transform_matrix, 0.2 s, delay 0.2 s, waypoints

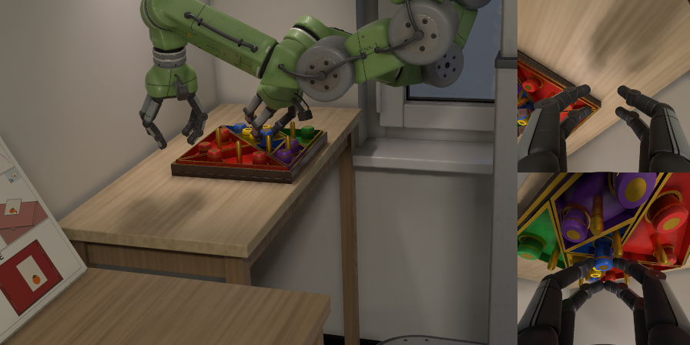R 421 -39 813, 53 -31 -79, 50 87 0, 22, tips 18 -19 147, 18 19 146, -18 7 142, -18 -7 143. L 517 174 855, 11 -14 -98, 78 62 0, 38, tips 18 27 146, 18 -27 146, -18 -26 146, -18 27 147. Base. Camera -202 1566 1340, 35 -87 -34, -94 -35 -6
right matrix: -0.685 0.496 0.534 0.421 0.388 0.868 -0.309 -0.039 -0.617 -0.005 -0.787 0.813; gripper: 0.022; thumb: 0.018 -0.019 0.147; index: 0.018 0.019 0.146; middle: -0.018 0.007 0.142; ring: -0.018 -0.007 0.143
left matrix: -0.613 0.782 0.111 0.517 0.770 0.623 -0.138 0.174 -0.177 0.001 -0.984 0.855; gripper: 0.038; thumb: 0.018 0.027 0.146; index: 0.018 -0.027 0.146; middle: -0.018 -0.026 0.146; ring: -0.018 0.027 0.147
base: 0.000 0.000 0.000

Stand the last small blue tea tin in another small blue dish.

right matrix: -0.686 0.492 0.537 0.421 0.386 0.871 -0.305 -0.039 -0.617 -0.002 -0.787 0.801; gripper: 0.008; thumb: 0.018 -0.010 0.143; index: 0.018 0.005 0.142; middle: -0.018 0.006 0.142; ring: -0.018 -0.007 0.142
left matrix: -0.607 0.787 0.111 0.518 0.776 0.617 -0.134 0.173 -0.174 0.005 -0.985 0.854; thumb: 0.018 0.028 0.146
